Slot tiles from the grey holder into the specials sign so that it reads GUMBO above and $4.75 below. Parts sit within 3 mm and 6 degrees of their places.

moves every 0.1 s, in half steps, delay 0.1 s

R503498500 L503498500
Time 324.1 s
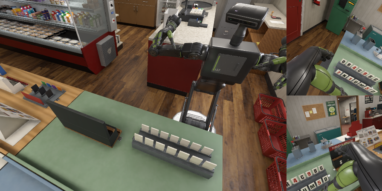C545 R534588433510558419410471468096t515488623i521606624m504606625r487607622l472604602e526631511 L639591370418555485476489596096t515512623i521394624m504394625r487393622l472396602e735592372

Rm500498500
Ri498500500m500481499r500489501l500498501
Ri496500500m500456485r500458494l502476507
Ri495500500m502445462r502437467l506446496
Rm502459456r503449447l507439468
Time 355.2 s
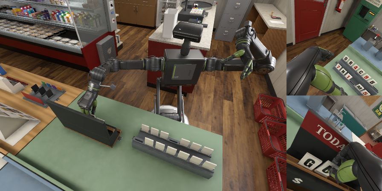C545 R434649357489598485460482410000t516537624i517554625m507545563r490543556l478542551e448635457 L615597393427555459445489583096t515512623i521394624m504394625r487393622l472396602e694617434

R497506499
R498508501496500502500
R502508504487500505500
R504508507478500510500
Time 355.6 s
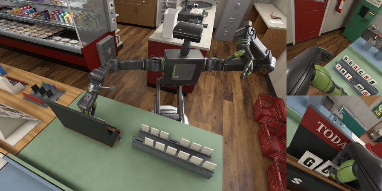C545 R433651356486597479461475412000t517538624i517554625m507545563r490543556l478542551e447637460 L615598393427555459445489583096t515512623i521394624m504394625r487393622l472396602e694617434

R507508508480500509500
R505508504
R503508501
R502496499
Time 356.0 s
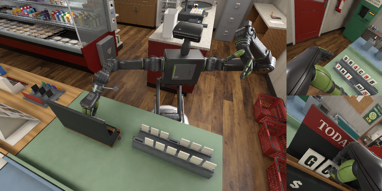C545 R434652357484595472462468414000t517538623i517554626m507545563r490543556l478542551e446640465 L615597394427555459445489583096t515512623i521394624m504394625r487393622l472396602e694617434

hold
hold
hold
hold
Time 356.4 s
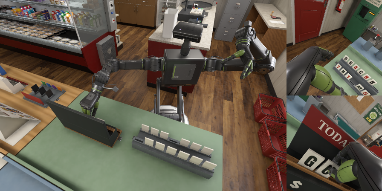C545 R434652357484595472461468413000t517538623i517554626m507545563r490543556l478542551e446639464 L615597393427555459445489583096t515512623i521394624m504394625r487393622l472396602e694617434

hold
R501498502495500503500t501505499i500494498
R501498502488500507500t500501500i500499500
R502496504483500507500t500498500i500502500
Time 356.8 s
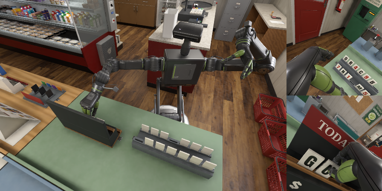C545 R434652357482593468462464415000t516537624i517555626m507545563r490543556l478542551e445640466 L615597393427555459445489583096t515512623i521394624m504394625r487393622l472396602e694617434

R503498505483500507500t500497500i500504500
R503496505483500507500t500492500i499509499m500500502r500499501l500499501
R502490504485500506500t499490500i498511499r500498504
R503468505491500505500t499494501i499507500m500499507l501498505
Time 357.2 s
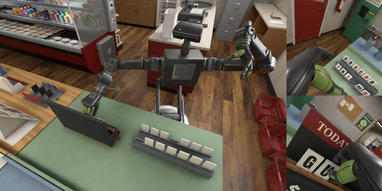C545 R433651357478588457464452420009t516530624i516563625m507545564r490542557l478541551e445643471 L615597393427555459445489583096t515512623i521394624m504394625r487393622l472396602e694617434

R510448506496500502500i499503500m500497506r500499507l500499503
R524446507m499499507l501499506
R543458504m499500505r500500504
R572480498500498500500r500500502l501499504
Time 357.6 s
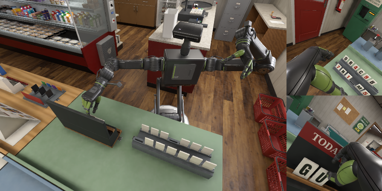C545 R438641358477587456464450421013t515527625i515567625m506543572r490541564l479540558e445641469 L615597393427555459445489583096t515512623i521394624m504394625r487393622l472396602e694617434

R596500494m500500502r500500502
R606516491
R608522490499498498500m500500501
R608524490
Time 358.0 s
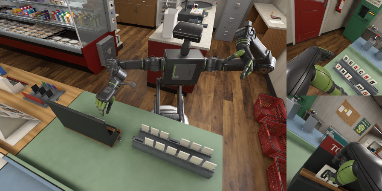C545 R460644357478586455465450421012t515527625i515567625m506543574r490541566l479539559e446640464 L615597393427555459445489583096t515512623i521394624m504394625r487393622l472396602e694617434

R607526492e512480455
R606526491500498500500
R606524491
R606528491500498500500
